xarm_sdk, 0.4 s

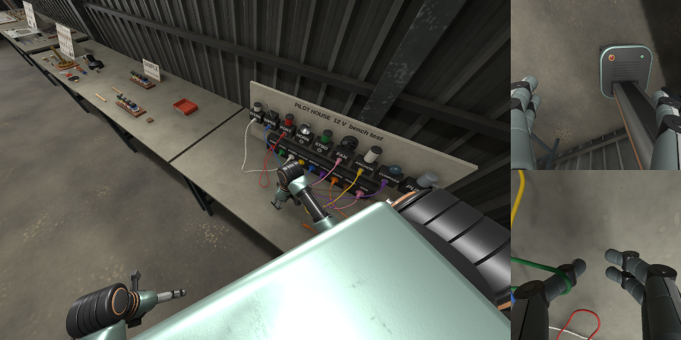R 377 -294 81, 0 0 -100, -22 98 0, 22, tips 0 -20 146, 12 18 146, -12 19 146. L 233 246 131, 0 -1 -100, -9 -100 1, 126, tips 0 75 145, 12 -74 147, -12 -74 147. Base. Head -26 53. Camera 118 -34 798, 54 -26 -80, -44 -90 0
right.set_servo_cartesian([376.5, -293.9, 81.2, 180.0, 0.0, -167.3])
right.set_gripper_position(146)
right.move_thumb(0.0, -20.1, 145.6)
right.move_index(11.5, 18.3, 146.2)
right.move_middle(-11.5, 18.9, 146.5)
left.set_servo_cartesian([232.6, 246.2, 131.4, 179.3, 0.2, -5.0])
left.set_gripper_position(850)
left.move_thumb(0.0, 75.1, 145.4)
left.move_index(11.5, -74.1, 146.5)
left.move_middle(-11.5, -74.1, 146.5)
base.move(0.0, 0.0, 0.0)
head.move(-25.8, 53.4)

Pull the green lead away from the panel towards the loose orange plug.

right.set_servo_cartesian([376.5, -292.5, 81.2, 180.1, 0.0, -167.4])
right.set_gripper_position(137)
right.move_thumb(0.0, -18.7, 144.6)
right.move_index(11.5, 21.9, 146.2)
right.move_middle(-11.5, 22.3, 146.5)
left.set_servo_cartesian([232.5, 247.0, 131.2, 179.2, 0.1, -5.0])
base.move(0.2, 0.1, 0.0)
